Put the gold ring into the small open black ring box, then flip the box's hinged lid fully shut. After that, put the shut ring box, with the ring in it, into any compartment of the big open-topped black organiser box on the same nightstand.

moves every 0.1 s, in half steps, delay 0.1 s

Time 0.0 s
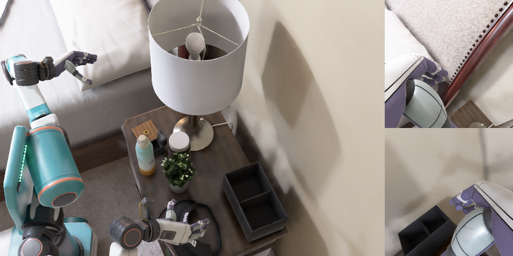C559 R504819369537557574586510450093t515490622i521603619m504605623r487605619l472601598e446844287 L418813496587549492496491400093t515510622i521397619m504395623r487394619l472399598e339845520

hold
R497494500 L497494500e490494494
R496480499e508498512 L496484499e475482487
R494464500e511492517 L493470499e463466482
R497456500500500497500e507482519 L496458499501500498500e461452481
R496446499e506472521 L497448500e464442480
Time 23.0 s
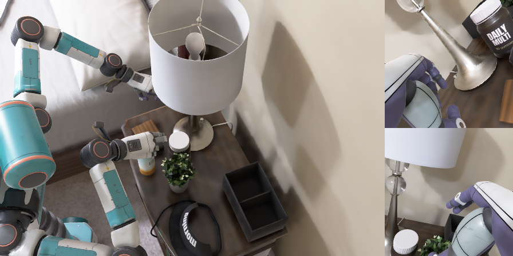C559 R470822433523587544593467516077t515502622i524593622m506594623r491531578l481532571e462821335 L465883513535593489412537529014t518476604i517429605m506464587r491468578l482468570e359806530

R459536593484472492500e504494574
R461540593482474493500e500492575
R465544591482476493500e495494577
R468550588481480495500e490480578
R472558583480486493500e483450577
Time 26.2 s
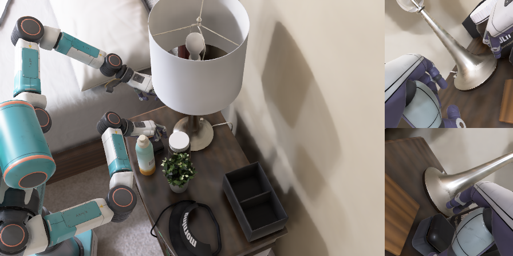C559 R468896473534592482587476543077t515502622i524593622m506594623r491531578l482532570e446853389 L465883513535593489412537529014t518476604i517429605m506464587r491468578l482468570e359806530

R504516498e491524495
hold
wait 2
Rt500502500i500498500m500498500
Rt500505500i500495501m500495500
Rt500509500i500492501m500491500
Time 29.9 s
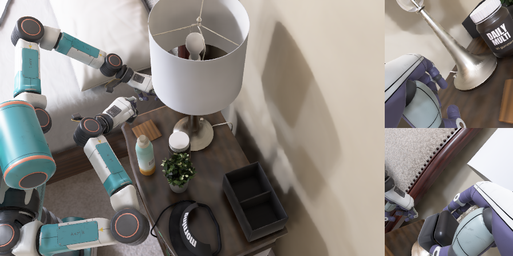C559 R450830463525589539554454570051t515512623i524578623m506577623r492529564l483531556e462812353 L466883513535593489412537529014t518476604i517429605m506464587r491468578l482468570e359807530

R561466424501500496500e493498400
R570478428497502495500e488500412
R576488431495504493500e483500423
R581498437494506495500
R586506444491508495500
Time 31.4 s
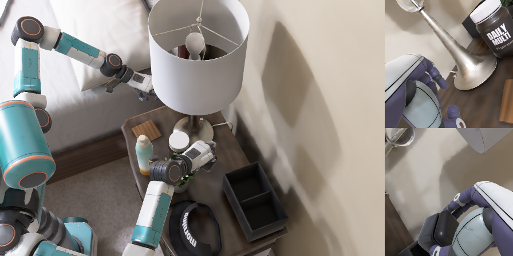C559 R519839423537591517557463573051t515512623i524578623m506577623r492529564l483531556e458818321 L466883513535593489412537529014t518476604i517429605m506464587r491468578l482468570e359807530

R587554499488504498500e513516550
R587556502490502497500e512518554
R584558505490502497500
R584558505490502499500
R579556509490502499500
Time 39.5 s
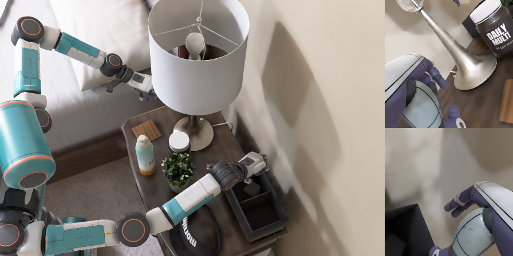C559 R561862424538592500557476578061t515510622i524586623m506585623r491531578l482532570e461830361 L466883513535593489412537529014t518476604i517429605m506464587r491468578l482468570e359807530

done
